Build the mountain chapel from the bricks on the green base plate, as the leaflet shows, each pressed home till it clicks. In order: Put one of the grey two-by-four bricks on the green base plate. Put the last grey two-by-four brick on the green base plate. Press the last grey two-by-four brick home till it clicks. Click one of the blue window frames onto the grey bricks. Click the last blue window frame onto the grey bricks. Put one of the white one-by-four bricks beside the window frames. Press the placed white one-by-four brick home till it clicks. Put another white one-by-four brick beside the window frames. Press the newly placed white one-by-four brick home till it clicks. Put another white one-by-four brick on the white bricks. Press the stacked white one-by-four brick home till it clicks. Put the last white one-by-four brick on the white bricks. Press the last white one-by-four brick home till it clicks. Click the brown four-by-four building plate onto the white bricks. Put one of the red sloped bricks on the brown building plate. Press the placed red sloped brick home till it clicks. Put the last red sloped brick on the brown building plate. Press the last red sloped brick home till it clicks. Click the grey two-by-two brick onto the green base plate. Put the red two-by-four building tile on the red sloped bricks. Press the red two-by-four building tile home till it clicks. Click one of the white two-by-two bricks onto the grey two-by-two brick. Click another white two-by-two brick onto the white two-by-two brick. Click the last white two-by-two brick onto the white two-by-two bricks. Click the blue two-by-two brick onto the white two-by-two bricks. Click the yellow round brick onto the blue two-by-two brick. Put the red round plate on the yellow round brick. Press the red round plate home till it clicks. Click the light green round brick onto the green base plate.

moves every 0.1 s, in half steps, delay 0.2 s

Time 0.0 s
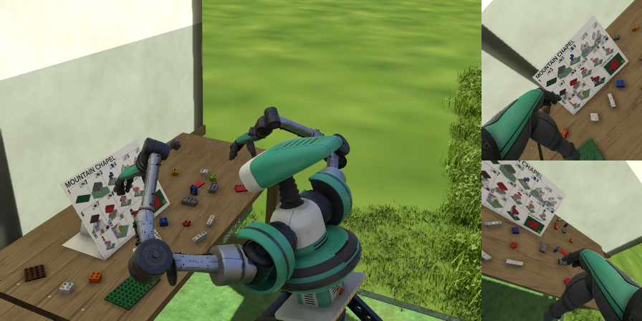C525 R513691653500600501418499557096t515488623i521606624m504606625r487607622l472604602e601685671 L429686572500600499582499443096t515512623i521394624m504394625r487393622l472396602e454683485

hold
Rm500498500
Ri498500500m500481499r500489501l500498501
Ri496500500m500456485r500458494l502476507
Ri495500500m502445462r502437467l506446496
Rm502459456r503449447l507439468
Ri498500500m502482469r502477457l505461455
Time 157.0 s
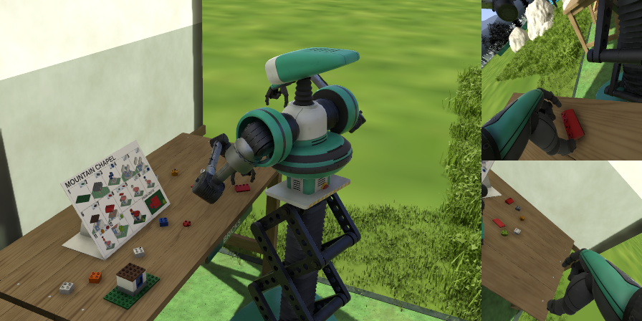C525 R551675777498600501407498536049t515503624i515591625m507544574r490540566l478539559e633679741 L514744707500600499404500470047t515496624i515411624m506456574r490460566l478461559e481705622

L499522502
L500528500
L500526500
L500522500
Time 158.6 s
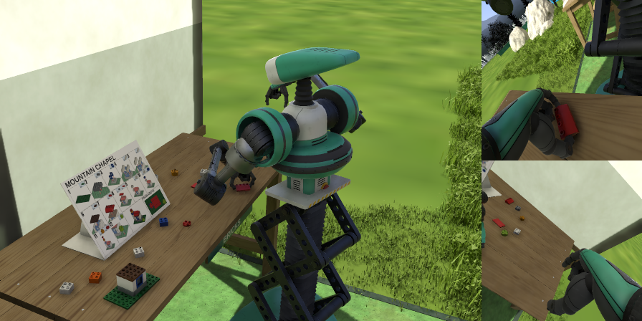C525 R551675777498600501407498536049t515503624i515591625m507544574r490540566l478539559e633679741 L513751708500600499405500470039t516491618i515417617m506456570r490460562l479461556e483706622

L474408481500476500500
L454398467500460500500m500500497r500499497l500499498
L428410446500448500500
L410428433500442500500m500500497r500499498l500499498
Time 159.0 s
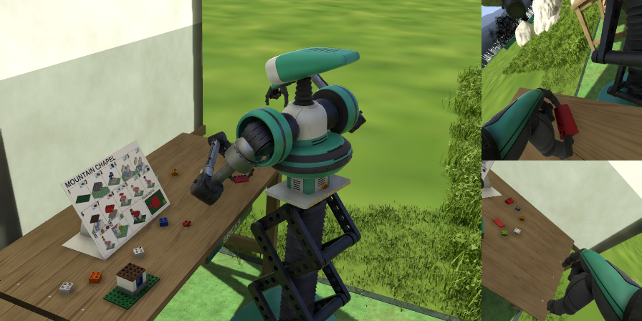C525 R551675777498600501407498536049t515503624i515591625m507544574r490540566l478539559e633679741 L510737705500600499409500459039t515491617i516417617m506456567r490460559l479460554e480705619

L397450424500436500500
L392466420500430500500e493478377
L389480418500428500500m500499499r500499499l500499499
L390490419500426500500
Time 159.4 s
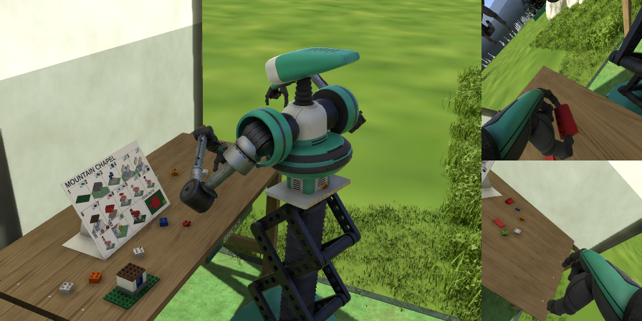C525 R551675777498600501407498536049t515503624i515591625m507544574r490540566l478539559e633680741 L491724692500600500434500425039t515491617i516417617m506456564r490459557l478459551e473701600

L392496420500426500500
L398498420500426500500r499498499
L404500418499426502500e532460409
L409500417497424501500e542472422
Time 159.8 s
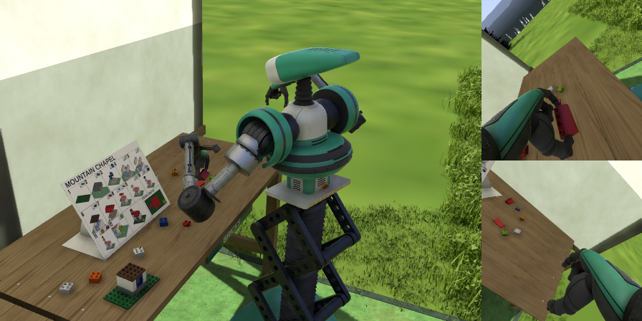C525 R551675777498600501407498536049t515503624i515591625m507544574r490540566l478539559e633679741 L469722675500600501481501402039t515491617i516417617m506455563r490458556l478458551e474694574

L415500413497424501500e553488437
L422500409499424502500e562504450
L428502405499424502500e569520462
L433504399499424502500
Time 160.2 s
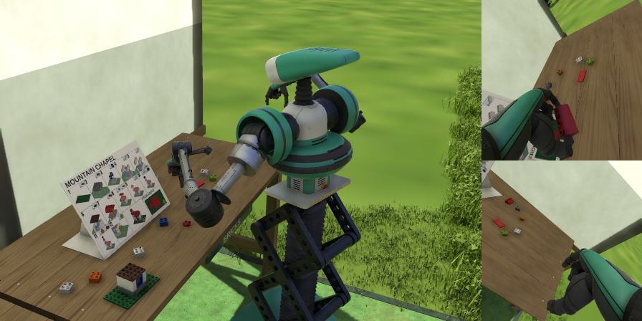C525 R551675777498600501407498536049t515503624i515591625m507544574r490540566l478539559e633679741 L450721658500600500533500406039t515491617i516417617m506455563r490457556l478458551e482687558

L439502395497424501500
L445502392497424501500
L452502388497424501500
L458504384497424501500
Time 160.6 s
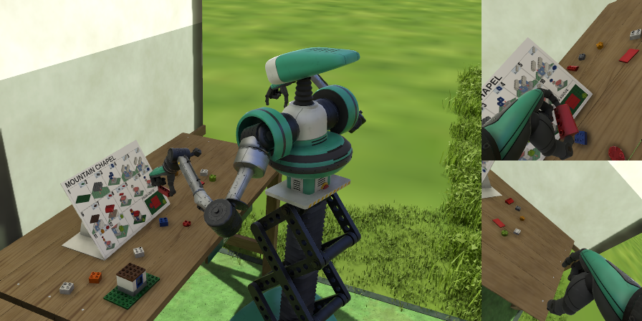C525 R551675777498600501407498536049t515503624i515591625m507544574r490540566l478539559e633679741 L437721638499600500577501436039t515491617i516417617m506455563r490457556l478458551e497692551

L466504382498424499500
L472504378498424499500
L478502374496424498500e538514505
L484502371496424498500e531512506
